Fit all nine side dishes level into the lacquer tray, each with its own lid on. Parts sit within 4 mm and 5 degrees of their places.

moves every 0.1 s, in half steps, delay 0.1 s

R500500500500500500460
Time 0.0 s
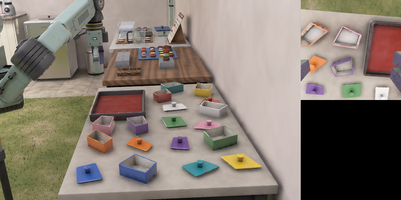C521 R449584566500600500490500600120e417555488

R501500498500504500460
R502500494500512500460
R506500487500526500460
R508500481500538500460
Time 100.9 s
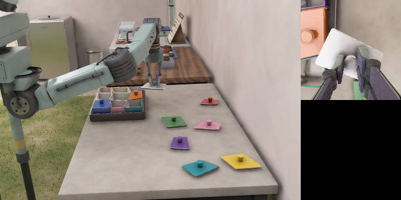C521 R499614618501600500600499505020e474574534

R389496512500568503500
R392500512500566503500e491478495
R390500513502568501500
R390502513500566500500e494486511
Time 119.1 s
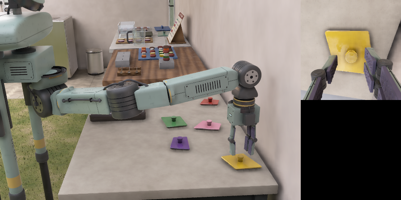C521 R569635491500600500598500521044e480586482

R502526501500500500460
R500514500500500500461
R500508500
hold
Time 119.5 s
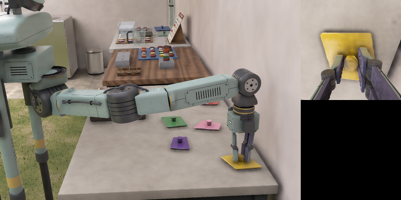C521 R569640492500600500598500521021e480589481

hold
R500490500
R499474502
R496446505
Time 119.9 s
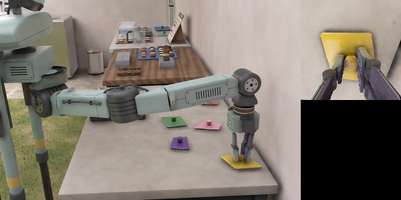C521 R569639491500600500598500521020e480589481

R491426514
R480412530
R468414548
R452428567
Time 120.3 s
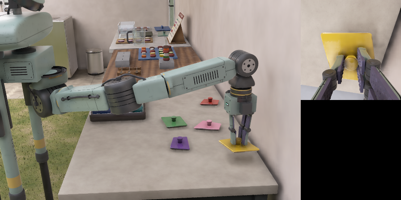C521 R566624496500600500598500521020e479582482

R441446581
R435466591502502501500
R431478596502504501500
R431490599
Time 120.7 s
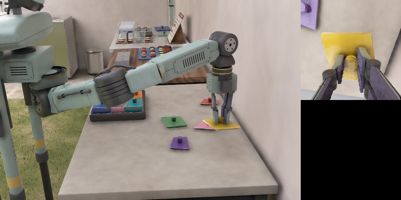C521 R554614513501600499598500520020e474575479

R429496602502504501500
R429500602502504501500
R431500599502504501500
R430500600502504501500
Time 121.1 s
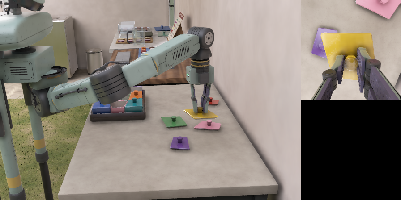C521 R540613533501600499598500518020e471572478

R429500602502504501500
R430500600502504501500
R430500603502504501500
R429498602502504501500
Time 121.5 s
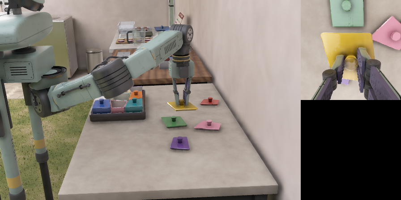C521 R525613554501600499599500515020e473569481

R430498600502504501500
R429500602502504501500e530490551
R431500599500504500500e541508557
R431500599502504501500e540506564
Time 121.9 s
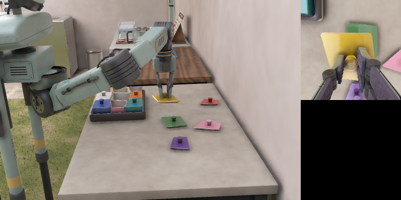C521 R511613575500600499599500512020e478565490

R430500600e537498572
R430498600500504500500e540508580
R431498599500504500500e535504586
R431500599502504501500e524492590
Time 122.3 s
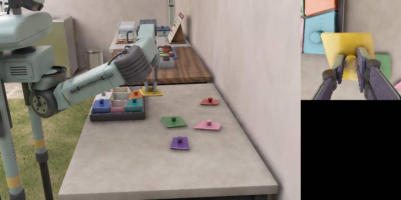C521 R496613596500600499600500509020e486566505

R431498599502504501500e523498594
R429498602e524512606
R430500600500504500500e514506605
R430504600
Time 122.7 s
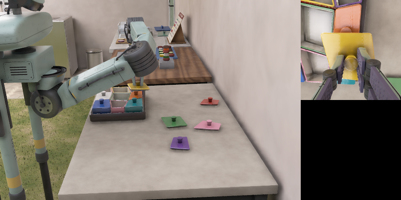C521 R482613617500600499600501507020e492567526

R430504597501504498500
R432510594503504500500e498518605
R436516590503504500500e497530604
R449528574
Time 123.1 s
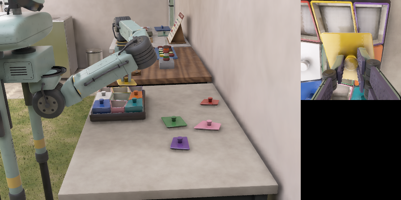C521 R467615637500600499600500504020e491566549

R461534556
R479534532502502501500
R491530514
R499518502
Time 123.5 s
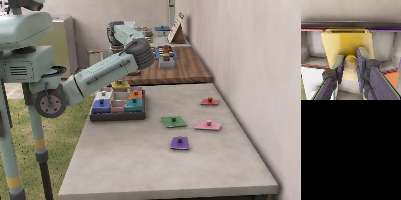C521 R461621647500600499600500502020e490571563

hold
hold
hold
R502506501
R502514501
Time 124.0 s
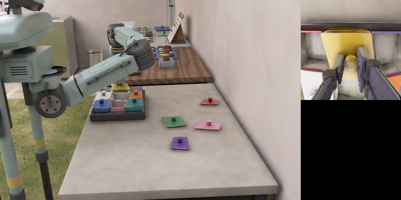C521 R460623647500600500600501502020e490572562

R502520501
R501516498
R501510498
R500504500500500500516
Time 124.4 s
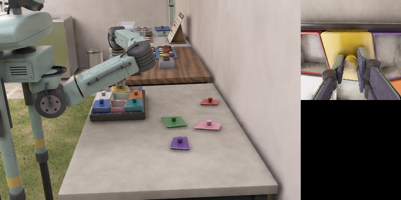C521 R461627647499600500600501502020e491573563

hold
hold
hold
hold
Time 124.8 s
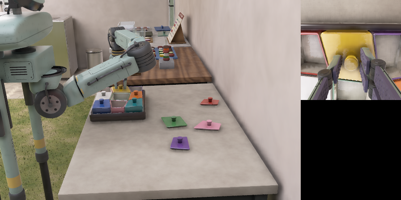C521 R461627647499600500600501502034e491573563

hold
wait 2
R500488500
R501474498
R504464495
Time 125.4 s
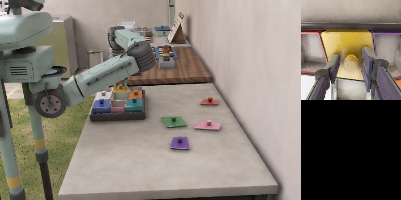C521 R461625647499600500600501502036e491573563

R512464489501502498508
R529470475
R549478457500506500500
R568486440499508502500
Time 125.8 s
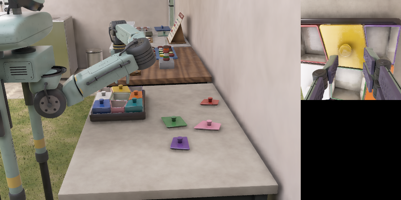C521 R465619644500600500600500501044e491570559

R581492427500510500500
R589496421500510500500
R592496418498510499500
R592498418497510500500
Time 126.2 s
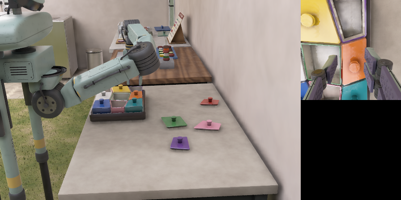C521 R481617629500600501600500494044e494570542

R590500419498510499500
R593502419500510500500
R589500421500510500500
R589500421498510499500
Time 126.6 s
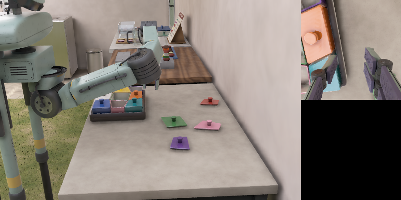C521 R500617612500600500599501487044e494573525

R590500419498510499500
R592500418498510499500
R590500419500510500500
R592500418498510499500e492516460
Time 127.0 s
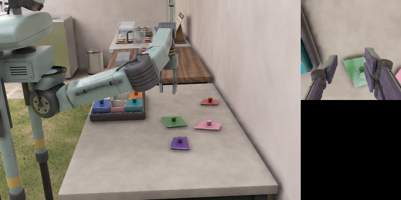C521 R519617595500600500598500480044e492575512

R589502421498510499500
R589504421498510499500
R590508419500510500500
R589516421500510500500
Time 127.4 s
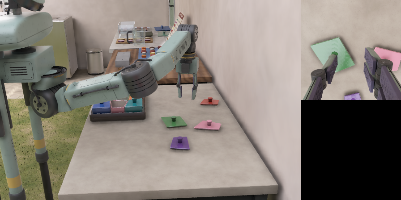C521 R538617578499600500596500473044e491578504

R583526428498510499500
R566538443500508497500
R549546457500506497500
R525544479
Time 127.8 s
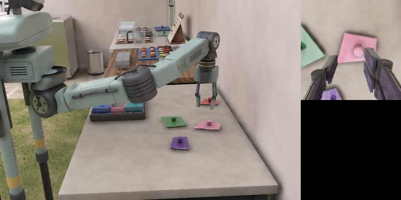C521 R553624563499600500594501467044e491581502

R509534495
R502518501
R500506500
hold
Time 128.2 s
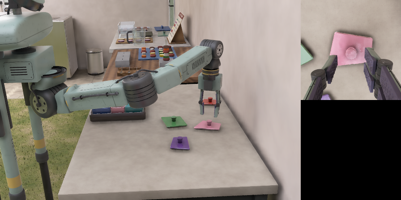C521 R555629562500600500594500466044e491585501

hold
R500512500
R500524500
R500538500
R500542500500500500490
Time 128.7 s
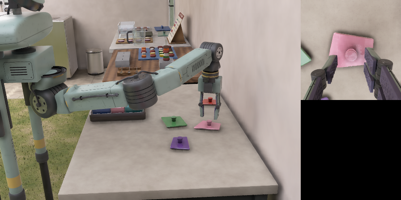C521 R555633562500600500594500466044e491586500

R500538500
R500526500500500500460
R500514500500500500463
R500506500
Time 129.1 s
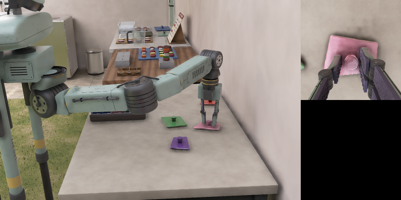C521 R555639562500600500594500466025e491590499

hold
hold
R500490500
R499474502
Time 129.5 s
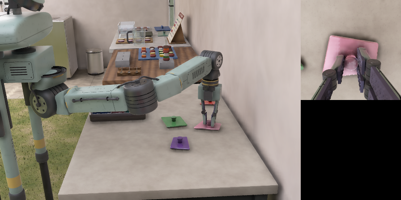C521 R555640562500600500594500466020e491590499

R495448503500502500500
R485426506500506500500
R467416512500512500500
R447414521500518500500
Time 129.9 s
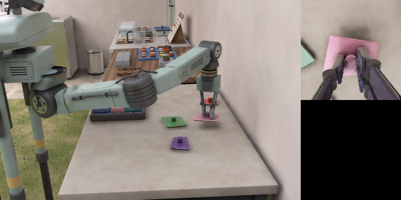C521 R553628563500600500593500464020e491585500

R423426530500526500500
R408444536500534500500
R397466539500538503500
R389478543500540503500
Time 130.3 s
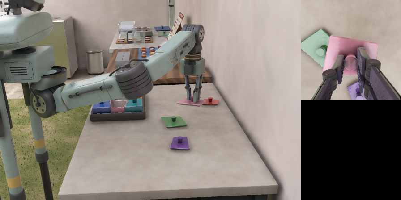C521 R537615569501600500584499446020e487576497

R388490545500542503500e486480489
R389496543502542501500
R388500545502542501500
R385500545500542503500
